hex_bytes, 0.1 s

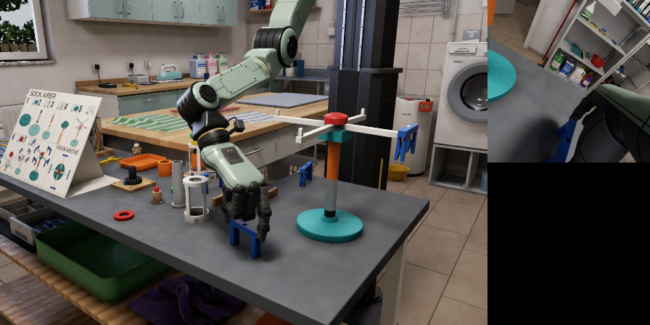R 0 340 714, 0 100 0, 63 0 -78, 53, tips 20 8 149, 19 108 150, 8 52 78, -13 49 71. Base. Camera 402, 0 28 96, 100 0 0

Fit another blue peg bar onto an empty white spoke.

8007FC77E8017FF840AA9800800800800800800800800800800800800800800800
